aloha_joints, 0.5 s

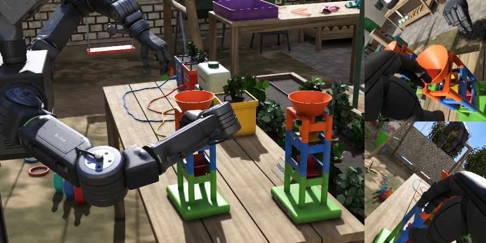R joints 66 57 -57 89 141 -81 -68, 470 -185 279, -15 48 -86, -11 86 50, 28, tips 13 19 104, 20 60 106, 5 60 105, -9 34 55, -18 33 50. L joints 141 47 -114 123 106 -47 30, 429 66 394, 7 -7 -99, -70 71 -10, 40, tips 13 -13 104, 20 -65 105, 6 -66 105, -8 -34 56, -18 -33 50. Torso joints 692. Base. Camera 253 -1428 795, 15 92 -35, 98 -18 -4
[2.465, 0.826, -1.988, 2.153, 1.849, -0.825, 0.531, 0.50, 0.013, -0.013, 0.104, 0.020, -0.065, 0.105, 0.006, -0.066, 0.105, -0.008, -0.034, 0.056, -0.018, -0.033, 0.050, 1.152, 0.993, -0.997, 1.551, 2.457, -1.414, -1.187, 0.35, 0.013, 0.019, 0.104, 0.020, 0.060, 0.106, 0.005, 0.060, 0.105, -0.009, 0.034, 0.055, -0.018, 0.033, 0.050, 0.692, 0.000, 0.000, 0.000]

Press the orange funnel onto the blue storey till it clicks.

done
